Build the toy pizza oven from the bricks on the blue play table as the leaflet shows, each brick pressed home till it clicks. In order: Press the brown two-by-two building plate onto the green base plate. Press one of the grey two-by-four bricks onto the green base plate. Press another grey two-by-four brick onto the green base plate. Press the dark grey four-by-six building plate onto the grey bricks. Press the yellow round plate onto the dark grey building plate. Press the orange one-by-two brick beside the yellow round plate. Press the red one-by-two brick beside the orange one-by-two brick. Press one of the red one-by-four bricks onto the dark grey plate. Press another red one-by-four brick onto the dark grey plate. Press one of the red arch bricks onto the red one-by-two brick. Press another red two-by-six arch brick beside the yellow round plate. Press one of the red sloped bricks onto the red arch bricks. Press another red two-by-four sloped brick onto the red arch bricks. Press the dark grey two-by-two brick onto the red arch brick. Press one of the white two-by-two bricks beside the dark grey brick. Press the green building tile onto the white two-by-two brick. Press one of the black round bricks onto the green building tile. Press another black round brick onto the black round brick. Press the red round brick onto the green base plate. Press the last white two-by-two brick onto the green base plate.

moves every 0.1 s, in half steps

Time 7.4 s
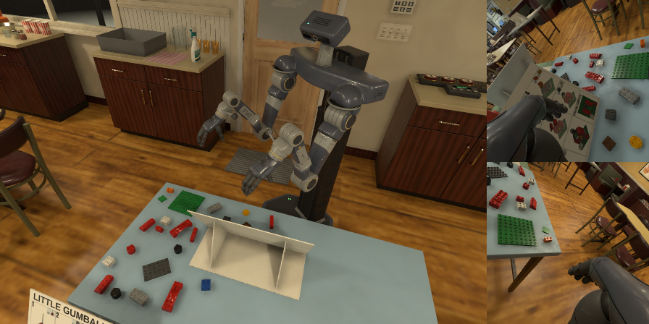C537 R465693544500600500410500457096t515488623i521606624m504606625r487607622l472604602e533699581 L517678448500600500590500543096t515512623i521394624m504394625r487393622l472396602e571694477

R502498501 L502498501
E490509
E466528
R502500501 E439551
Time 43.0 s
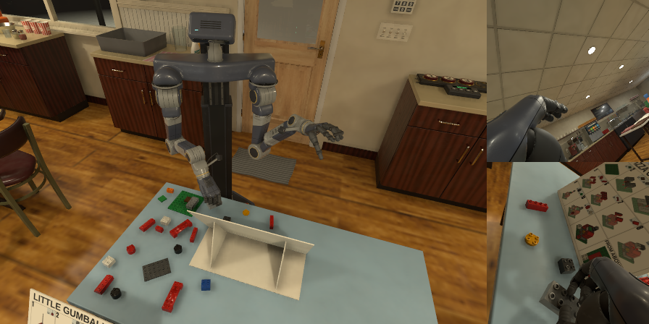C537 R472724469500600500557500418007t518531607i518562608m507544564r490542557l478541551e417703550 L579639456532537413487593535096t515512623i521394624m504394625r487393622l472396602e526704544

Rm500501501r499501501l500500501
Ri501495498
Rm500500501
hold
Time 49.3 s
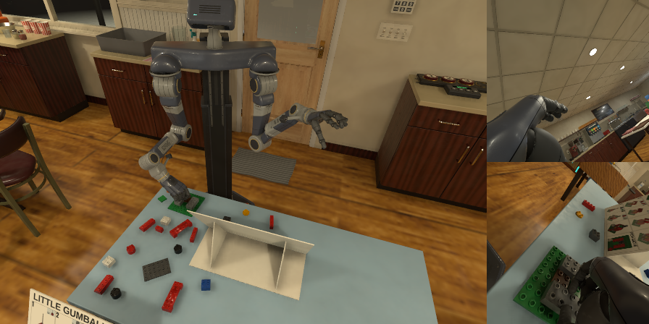C537 R431732481501600501593500464009t518530605i518564606m507545563r490543556l478542551e424687560 L579626456532538413487593535096t515512623i521394624m504394625r487393622l472396602e526690544

R500492502t500499500i500501500m500499502r500499502l500499501
R500476498500502500500
R499460488500506500500t499495501i499505501m500499505l500500503
R495460458500514500500t498487502i498513501m500500506r500500502l501498505
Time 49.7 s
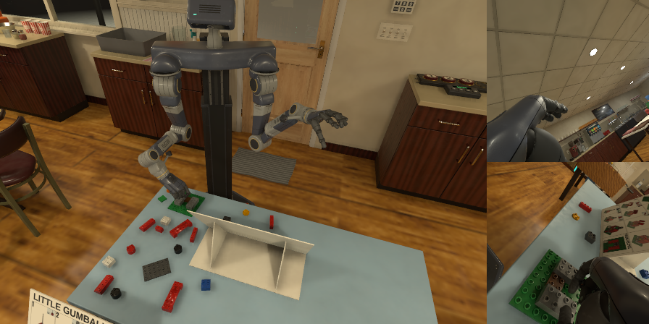C537 R431729481501600501593500463010t518529605i518564606m507544565r490542558l478541552e424688558 L579625456532537413487593535096t515512623i521394624m504394625r487393622l472396602e526690544

R494472428500520500500t498486504i498514503m500500506r500497504l500499503
R491486408500524500500m500500505r500497504l500500503 L498500502
R491496402498526500500t499495501m500500504r500498504l500500502
R490502400498526500500
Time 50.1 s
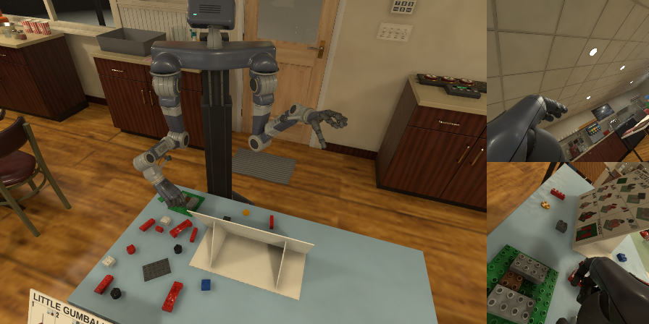C537 R429724461501600501585500447032t516515609i516579609m507543573r490539563l478540557e422690543 L579626456532538413487593535096t515512623i521394624m504394625r487393622l472396602e526690544

R491502402498526500500r500500502
R491502402498526502500r500500502l501500501
R490502400498526502500
R492502400498526500500r500501501
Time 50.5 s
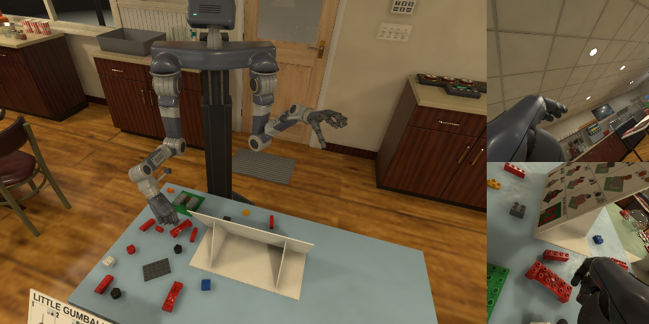C537 R427724439500600501573501431033t515514608i516579609m507543574r490539565l479540558e421689527 L579626456532537413487593535096t515512623i521394624m504394625r487393622l472396602e526690544

R492502400498526500500r500501501l500499501
R490502400498526500500
R490504400498526500500
R491506402498528502500
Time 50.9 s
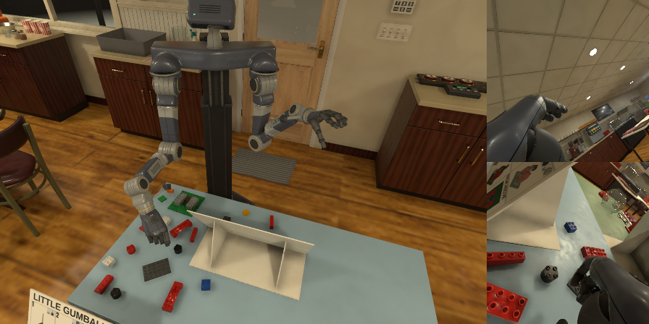C537 R425725416501600501558501418033t515514608i516579609m507543574r490540566l478539559e420685510 L579626456532537413487593535096t515512623i521394624m504394625r487393622l472396602e526690544

R491508404498526502500
R492516412496524500500
R493524426496522500500
R497530454498516502500
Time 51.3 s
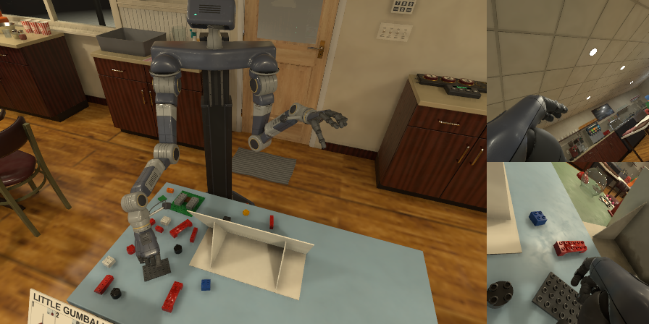C537 R423729397500600501542501409033t515514608i516579609m507543574r490540566l478539559e420676495 L579626456532538413487593535096t515512623i521394624m504394625r487393622l472396602e526690544

R498530480498508502500
R498520496498504500500
hold
hold
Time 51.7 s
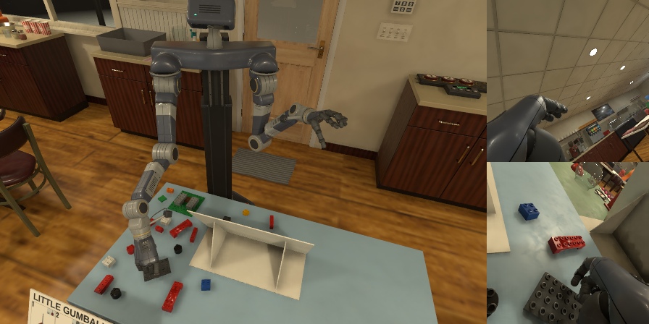C537 R423733394500600500538500407033t515514608i516579609m507543574r490540566l478539559e420675493 L579626456532537413487593535096t515512623i521394624m504394625r487393622l472396602e526690544

hold
R500508502
R500516502
R500516502
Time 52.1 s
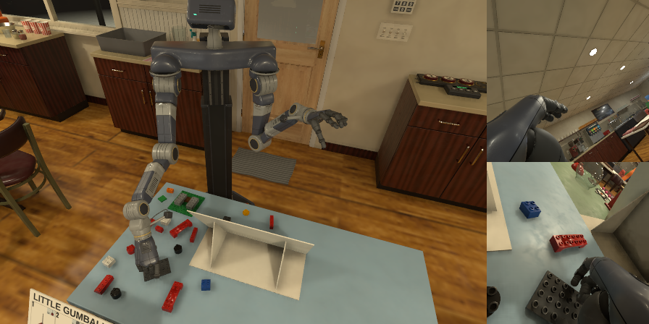C537 R423734394500600500538500407033t515514608i516579609m507543574r490540566l478539559e420675493 L579626456532537413487593535096t515512623i521394624m504394625r487393622l472396602e526690544

R500512502
R498506502
hold
Ri499501501
